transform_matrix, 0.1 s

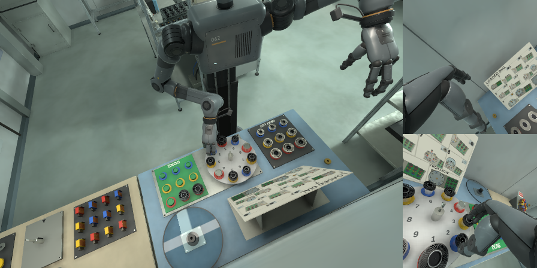R 355 -178 84, 0 -1 -100, 90 -44 1, 62, tips 17 7 124, 27 86 125, 6 86 125, -13 40 67. L 501 252 491, 0 0 -100, -100 0 0, 96, tips 17 13 122, 29 -106 123, 6 -107 125, -13 -40 67. Base. Camera 829 -240 932, -55 2 -83, 24 96 -14
right matrix: 0.442 0.897 0.002 0.355 0.897 -0.441 -0.010 -0.178 -0.008 0.007 -1.000 0.084; gripper: 0.062; thumb: 0.017 0.007 0.124; index: 0.027 0.086 0.125; middle: 0.006 0.086 0.125; ring: -0.013 0.040 0.067
left matrix: 0.000 -1.000 -0.001 0.501 -1.000 0.000 0.000 0.252 0.000 0.001 -1.000 0.491; gripper: 0.096; thumb: 0.017 0.013 0.122; index: 0.029 -0.106 0.123; middle: 0.006 -0.107 0.125; ring: -0.013 -0.040 0.067
base: 0.000 0.000 0.000

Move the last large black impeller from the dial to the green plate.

right matrix: 0.426 0.905 -0.004 0.325 0.905 -0.426 0.001 -0.141 0.000 -0.004 -1.000 0.077; index: 0.028 0.085 0.125; middle: 0.006 0.085 0.125
left matrix: 0.000 -1.000 0.000 0.501 -1.000 0.000 0.000 0.252 0.000 0.000 -1.000 0.491
base: 0.000 0.000 0.001
